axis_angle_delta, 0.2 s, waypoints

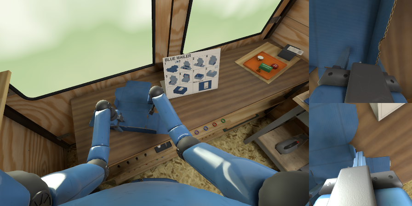R 621 -9 73, 31 1 -95, -12 -99 -5, 0. L 491 213 18, -3 -25 -97, -99 11 0, 60. Base. Head 0 56. Camera 98 -2 860, 56 0 -83, 0 -100 0

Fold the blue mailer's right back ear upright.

right position: 0.4 3.6 -0.1; rotation: 1.00 -0.08 0.00 6.3; gripper: 0.0
left position: -0.1 -0.1 -0.6; rotation: -0.40 0.86 -0.32 1.2; gripper: 6.0
